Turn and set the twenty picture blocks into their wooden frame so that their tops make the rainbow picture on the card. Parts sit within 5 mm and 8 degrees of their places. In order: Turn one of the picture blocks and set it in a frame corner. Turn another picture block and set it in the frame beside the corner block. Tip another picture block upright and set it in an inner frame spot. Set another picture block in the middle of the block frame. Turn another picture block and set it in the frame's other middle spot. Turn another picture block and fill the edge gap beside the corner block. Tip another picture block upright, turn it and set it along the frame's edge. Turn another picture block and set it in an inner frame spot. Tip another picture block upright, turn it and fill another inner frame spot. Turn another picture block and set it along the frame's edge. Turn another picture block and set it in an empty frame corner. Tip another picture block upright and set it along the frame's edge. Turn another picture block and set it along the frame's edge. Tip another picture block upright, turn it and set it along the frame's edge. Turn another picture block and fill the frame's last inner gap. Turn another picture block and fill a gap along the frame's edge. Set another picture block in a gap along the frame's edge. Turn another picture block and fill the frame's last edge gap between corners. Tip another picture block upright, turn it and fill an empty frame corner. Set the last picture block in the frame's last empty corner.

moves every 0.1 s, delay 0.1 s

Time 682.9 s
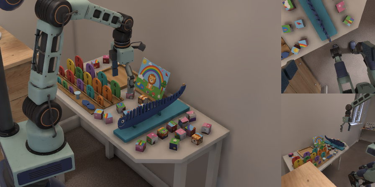C534 R483760654501600500545500411138e429653595

hold
B500501500
B500504500
B501508500
B501511500
B501515500
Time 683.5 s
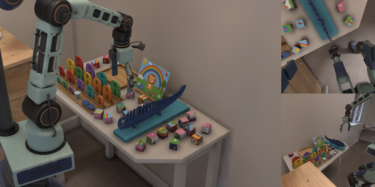C534 R482760656501600501545500411138e429653596

B501518500
B502522500
B502525500
B502528499
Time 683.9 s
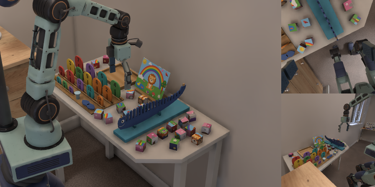C534 R479760663501600500545500411138e426653603

B502531499
B503532500
B503534500
B503536500
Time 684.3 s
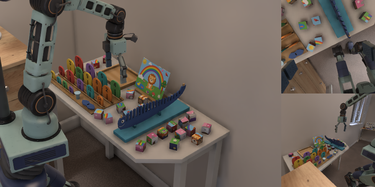C534 R474760675501600500545500411138e421653615

B502537500
B503538500
B503539499
B503539499
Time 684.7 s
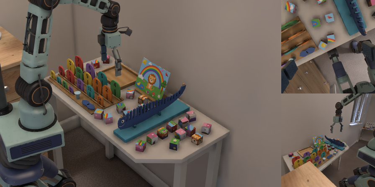C534 R468760690501600500545500411138e415653630

B503538500
B503537500
B503537500
B503536499
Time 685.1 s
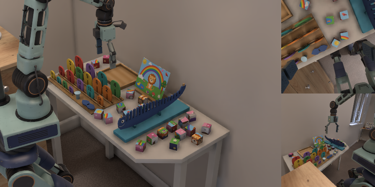C534 R462760705501600500545500411138e408653646

B502535499
B502532500
B502530500
B502527500
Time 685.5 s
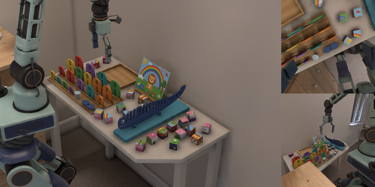C534 R456760719501600500545500410138e402653659

B502524500
B502521500
B502518500
B501514500
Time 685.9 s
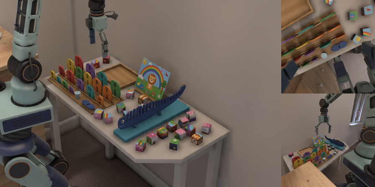C534 R452760729501600500545500410138e398653670

B500510500
B500507500
hold
hold
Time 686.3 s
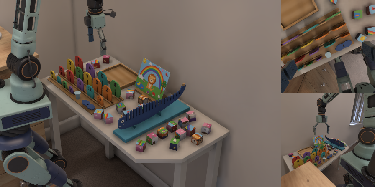C534 R450760733501600500545500410138e396653674

hold
hold
hold
R500496497500501500481
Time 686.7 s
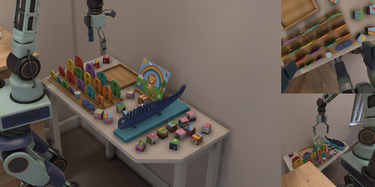C534 R450760734501600500545500410138e396653674

R500493493500503500462
R501497484500509500500
R502506475500514500460
R503523467500517500464
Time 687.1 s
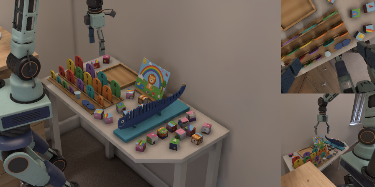C534 R450758730501600500539500408116e394652672

R503540462500520500460
R503553460499521500474
R502559459499522500471
R502561459500522500500
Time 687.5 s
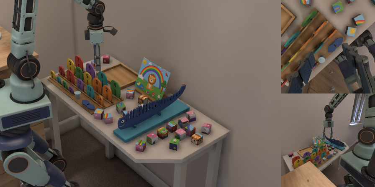C534 R452774714500600500511500401062e396652671

R502560460500521500500
R502556465500518500500
R502552471500515500500
R501537481500510500500
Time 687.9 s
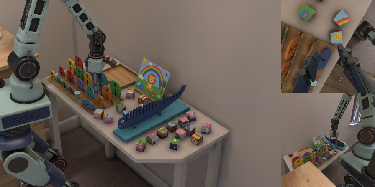C534 R453800697500600500480500402044e410656676

R501521489499505499500
R501507497499502499500
hold
R500500500
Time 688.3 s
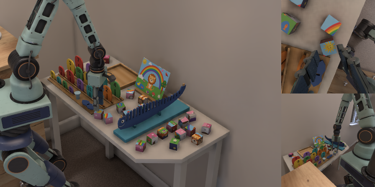C534 R453811692500600500470500405044e419661679

hold
R500501500
R501506500
R501512499500499500500
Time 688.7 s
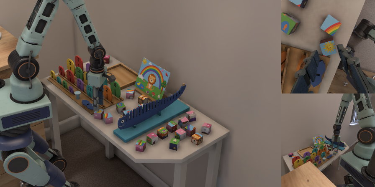C534 R453811692500600500470500405044e419661679

R501515499
R500514500
R500510500
R500505500
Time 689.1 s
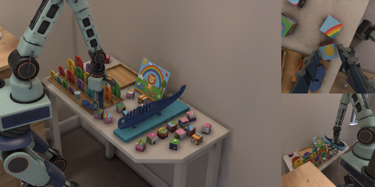C534 R453817691500600500471499404044e425665681

hold
hold
R500500500500500500481
hold
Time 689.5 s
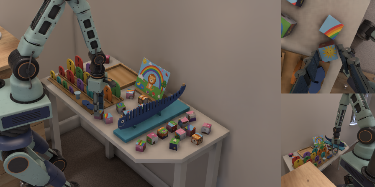C534 R453818691500600500471500404044e426665682

hold
hold
hold
hold
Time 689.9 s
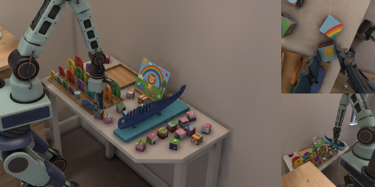C534 R453819691500600500471500404035e426665682

R500489500
R500476501500499500500
R501458505500496500500
R502444512500492500500
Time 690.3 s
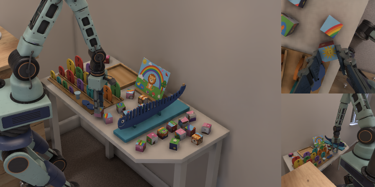C534 R453814692500600500471500404035e422662680

R505440529500481500500
R509446546500470500500
R511466558500462501500
R512486563500459501500
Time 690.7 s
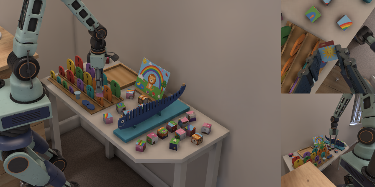C534 R455789703501600500498500400035e404654674

R512497565500457500500
R512500566501457500500
R511500564502458500500
R512500565502458500500
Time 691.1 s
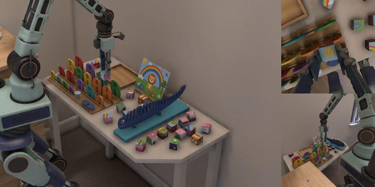C534 R460786731500600499557499418035e413659684

R512500565501458500500
R512500565501458500500
R512500563502458499500
R512500563502458499500
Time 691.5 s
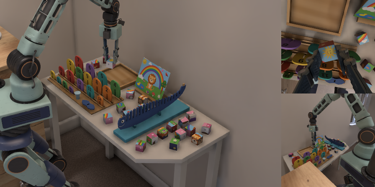C534 R466786759500600499595500467035e424670696

R512503564501459500500
R512510564501459500500
R512530559502461499500
R511547552502466499500
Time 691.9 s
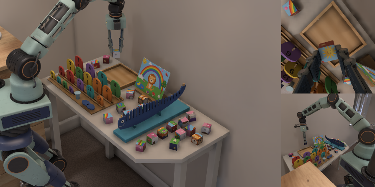C534 R471787786499600499595501530035e434690713

R508545537501476499500
R504531520501488499500
R502513508502495499500
hold
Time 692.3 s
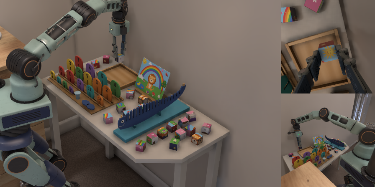C534 R474805802500600499578501562035e436715726

hold
hold
R500504501
R500509502
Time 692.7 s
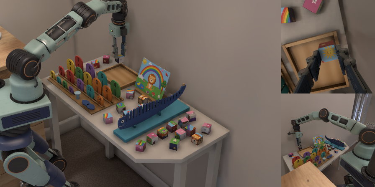C534 R474805803500600500577500563035e436715726

R499515501
R500519501500500499500
R501520502
R500518503
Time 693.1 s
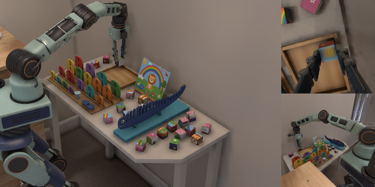C534 R474811804501600500577499563035e436718728

R500512502
R501506501
hold
hold
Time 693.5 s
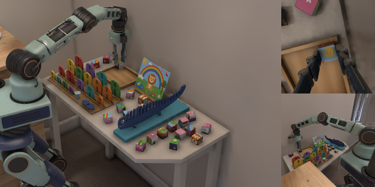C534 R474817804501600500577499563035e436722729

R500501500500500500510
R500501500500500500509
hold
hold
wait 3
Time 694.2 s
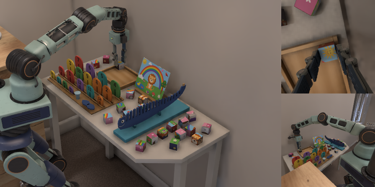C534 R474817804501600500577499563043e436722729

R500499500
R500498500
R500491499
R500480497500502500500
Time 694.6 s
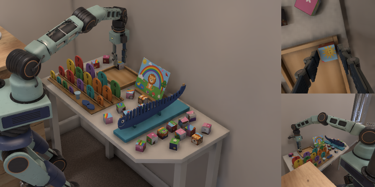C534 R474817804501600500577499563044e436722729

R499461489500509500500
R498448479500517500500
R497450465500528500500
R496461454499537501500
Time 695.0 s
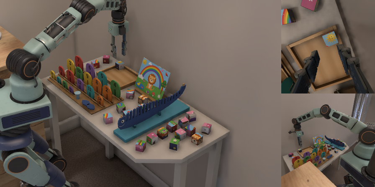C534 R473799798502600501588498548044e435708723

R495479448499542501500
R495493446499544501500
R495500446499544501500e491466470
R496500446499544501500e489470472
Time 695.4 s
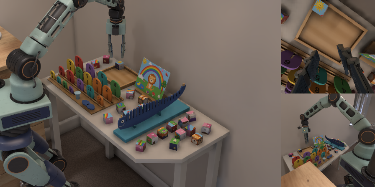C534 R471791775501600500599499486044e432684709

R496500446499543501500
R495500446499544501500
R495500447499543501500
R496500446499544500500
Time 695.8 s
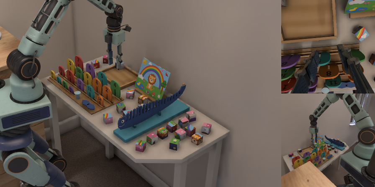C534 R469791752500600500570500429044e426672697

R495500446499544500500
R495500447499544501500
R496500447499543501500
R495500447499543500500
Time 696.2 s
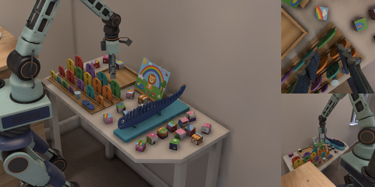C534 R467791728500600501511501401044e418663688

R495500447499544500500
R495501447499543500500
R496506447499543500500
R496513447499543500500
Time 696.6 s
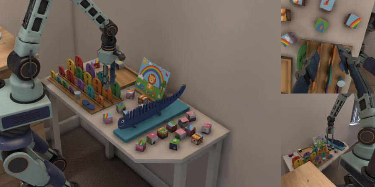C534 R465792705500600501448501415044e411658680

R496531452499540501500
R496547459499534501500
R498542473499522500500
R499527485499512499500
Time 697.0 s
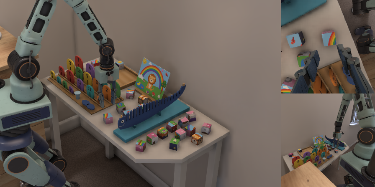C534 R464807685499600500410500456044e417660679

R499511495
R499503499500501500500
R500500500
hold
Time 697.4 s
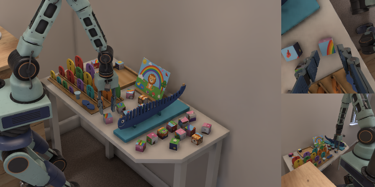C534 R463811683500600500408500462044e423663680

R500501500
R501506500500498500500
R502512499
R502514499500498500500
